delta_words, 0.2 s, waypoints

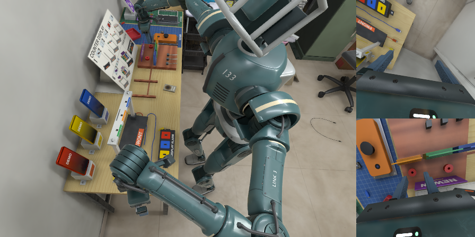R -138 829 1150, 19 98 -2, -1 -2 -100, 42. L -70 594 137, 1 100 -1, 23 -1 -97, 110. Base. Camera 906, 5 84 54, 100 -6 0

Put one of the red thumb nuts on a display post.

R down 18 away 12 cw 1 L right 0 tipaway 0 B500500500
